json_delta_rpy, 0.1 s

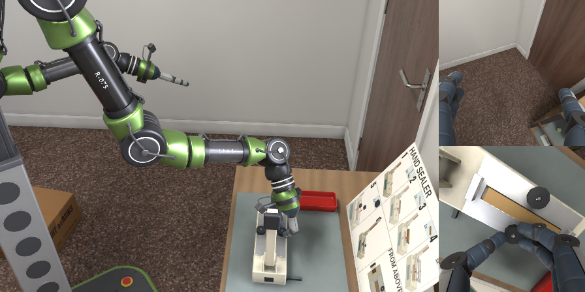R 486 -404 86, 0 1 -100, 7 100 1, 15, tips 0 -16 143, 12 16 146, -12 16 146. L 470 205 301, 78 26 -57, 31 -95 0, 126, tips 0 75 145, 12 -74 147, -12 -74 147. Base. Camera -88 -1039 1010, 41 69 -60, 84 -54 -3

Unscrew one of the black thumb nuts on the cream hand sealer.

{"right": {"position": {"x": 0.5, "y": 0.2, "z": 0.1}, "rotation": {"roll": 0.1, "pitch": -0.1, "yaw": 10.8}, "grip": 0.00}}
